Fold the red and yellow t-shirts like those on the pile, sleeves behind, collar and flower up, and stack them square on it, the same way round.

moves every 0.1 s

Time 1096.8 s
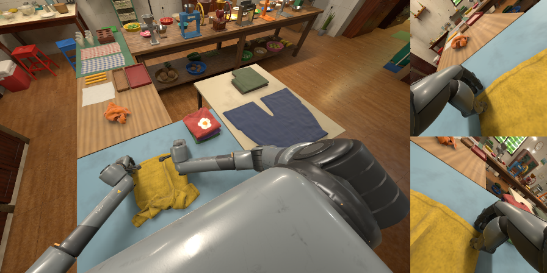C556 R463681345500600500480500598032t517523624i526571625m506572624r485571621e554610303 L399680321500600500549500413031t517477624i526429625m506429625r485429621e403604214

Rt501508499i500495499m500498500r501494500 Lt501493499i500505499m500502499r501507500
Rt500502500i500498500m500499500r500497500 Lt500499500i500501500m500502500r500501500
Rt501509498i500495499m500497499r500496500 Lt500499500i500499500m500501500
R500501500t500499500i500499500m500498500r500501500 Lt500499500i500501500r500501500
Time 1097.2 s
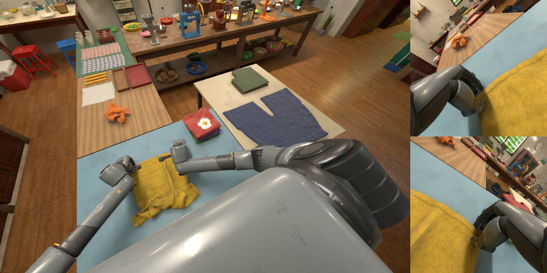C556 R463681345500600500480500598025t517527623i525568624m506570624r486567621e554610303 L399680321500600500549500413027t517474623i525432625m506431625r486432621e403604214

Rt500503500i500498500m500499500r500497500 Lt501493499i500506499m500501500r500505500
Rt500509498i500495499m500498500 Lt500498500i500502500r500503500
Rt501518495i499490498m500495499 Lt501492498i500505499m500503499r500504500
Rt502524491i499486496m500492498r500498500 Lt500502500i500499500m500501500r500500499
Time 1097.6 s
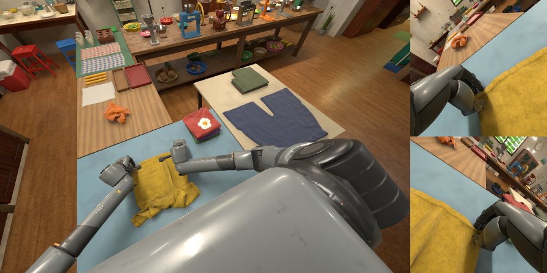C556 R463681345500600500480500598011t517537621i525562623m506567624r486564621e554610303 L399680321500600500549500413021t517471623i525435624m506432624r486436621e403604214

Rt502517494m500493498r500497500 Lt501491498i500506498m500503499r500503500
Rt501505499i500495499r500496500 Lt502483495i499510497m500505499
Rt501500501i500497500m500499501r500496500 Lt502478493i499512496m500506498
Rt500498501r500497500 Lt502478491i499512496m500507498r500502500
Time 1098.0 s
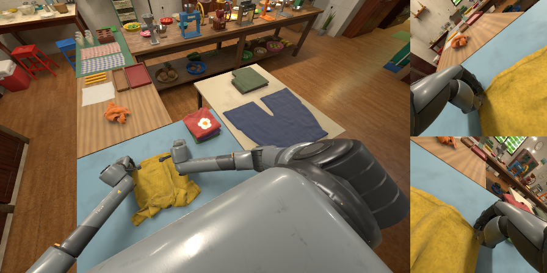C556 R463681345500600501480500598000t517544619i525559623m506561623r486560621e555610303 L399681320500600500549500413003t518459620i524443622m506437623r486438621e403604214

Rt500497502i500498500r500497500 Lt502484494r500503500
Rt500499501i500497499m500499500 Lt503482492i499513496m500506498r500503500
Rr500498500 Lr500503500
Rt501507497i500494498m500497499r500498500 Lt503481491i499516494m500507498r500503500
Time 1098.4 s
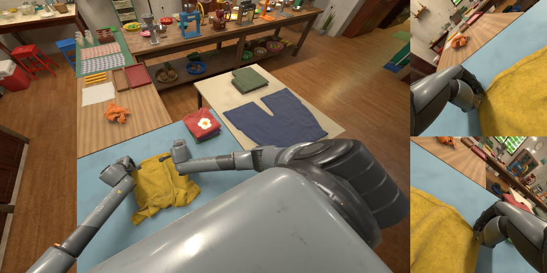C556 R463681345500600501480499598000t517542621i524557623m506561623r487557621e555610303 L399681321500600500549500413000t517457620i525442623m506440623r486441621e403604214

Rt502511496i499493498m500496499 Lm500507498r500503500
Rt503519491i499488495m500494498 Lt503479490i499516494m500507498
Rt503522489i499486494m500493497 Li499517493m500507497r500502500
Rt504521489i499485493r500499500 Lt503478489m500508497
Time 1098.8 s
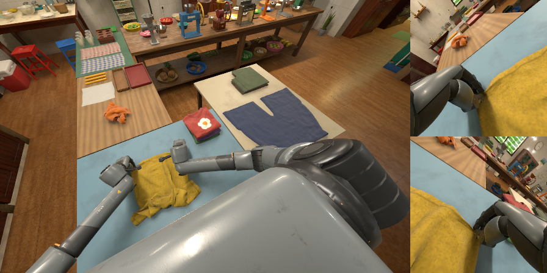C556 R463681345500600501480499598000t516547619i524556623m506558623r487556621e555610303 L399681321500600500549500413000t517457620i524442624m506441623r487444621e403604214

Rm500494498 Li499518493r500502500
Rt504517491i499486494r500499500
Ri499488495m500493497 Lt503477489
Rr500499500 Li499518492m500508497
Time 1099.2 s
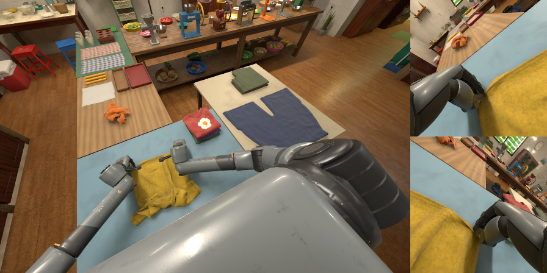C556 R463681345500600501480499598000t516550618i524554623m506558623r487555621e554610303 L399681321500600500549500413000t517458621i524443624m506442623r487446621e403604214

Rt505516492i499487494m500492497 Lr500501500
Ri499486494r500499500 Lt504476488i498519492
hold
Rr500499500
Rt505516491m500491496 Lm500509497r500501500
Rt505517491i499485493
R500501501 Lt504475488
Rr500499500 Li498520492
Lm500509496r500501500
Lt504474487
Li498521491
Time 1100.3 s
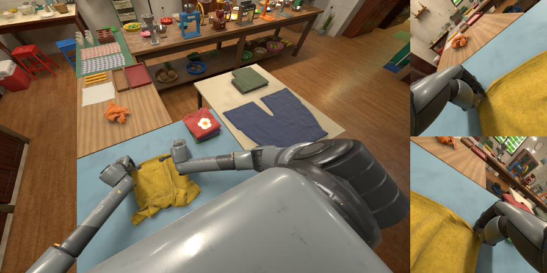C556 R463681345500600501480499598000t515551618i524554623m506558624r487552621e554610303 L399680321500600500549500413000t517458621i524443625m506443624r487449621e403604214

R500499500500499500500 L500500500r500501500
R500491500501498500500 L501492499501501501500m500510496
R500483500502496500500 L501483498502502501500
R501478500503495501500 L501478497503503501500t504473487
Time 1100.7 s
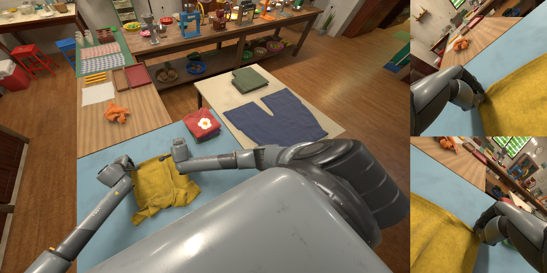C556 R463676345500600503476497597000t515551618i524554623m506559624r487552621e557609304 L399676320499600502548502412000t517458622i524444625m506443625r487449621e402603212

R501476499503496501500 L501477497503503501500
R501477500503496501500 L501478498503503502500r500501500
R500479500503496501500 L501480498502503502500t505472486i498521490m500510495
R501488500502497500500 L500488499501502501500
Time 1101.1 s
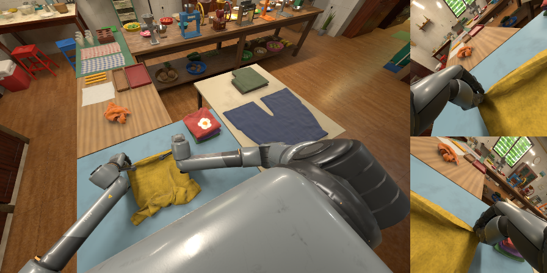C556 R464666345498600507470493595000t515551618i524553623m506559624r487552621e561607305 L400667319497600506544507410000t516457622i524444625m506443625r487450621e399600207

R500496500 L500496500
hold
hold
hold
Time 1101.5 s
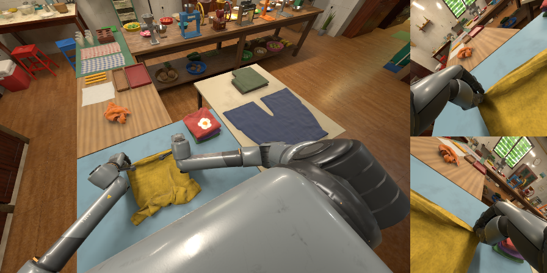C556 R464666345498600507469493595000t515551618i524553623m506559624r487552621e561607305 L400666319497600506543507410000t516457622i524444625m506443625r487450621e399599207

hold
hold
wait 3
R499488501502496501500e506494507 L500488497503501501500e494493493
R498476501504491502500 L500476495505503502500e491489486
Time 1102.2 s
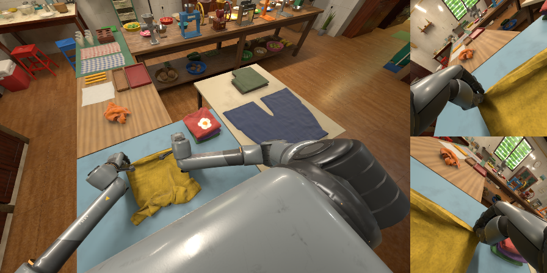C556 R463663345497600509466490593000t515551618i524553623m506559624r487552621e563606306 L400663318496599509542510410000t516457622i524444625m506443625r487450621e398598206

R498471500505489503500 L500471493505504502500e492488484
R498472500505490503500 L501472493505504502500e493488484
R498472501505490502500 L500472494505503502500e493488485
R497472502505490502500 L500473494505503502500e493487486
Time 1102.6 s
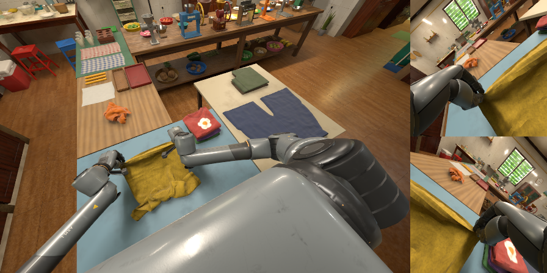C556 R462650346491598516452482586000t515551618i524553623m506559624r487552621e568601311 L400650316493598517537518409000t516457622i524444625m506443625r487450621e394593199

R497472502505490503500 L500472494505503502500
R498472501505491503500 L500472494505503502500
R499471500505494503500 L500471496506502502500
R499470499505498504500 L499471497506501502500
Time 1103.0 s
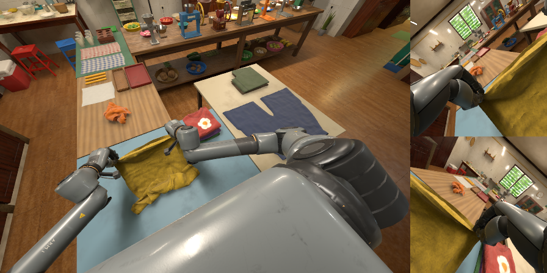C556 R461637347484596522444473578000t515551618i524553623m506559624r487552621e573597313 L400637314491596526532527410000t516457622i524444625m506443625r487450621e392587193

R499471499506500504500e505495503 L499471498506500502500
R500471499506500504500e504494504 L499471499507500502500
R500471498505500504500e503495503 L499471499506500502500
R500471498505500504500 L499470499506500502500
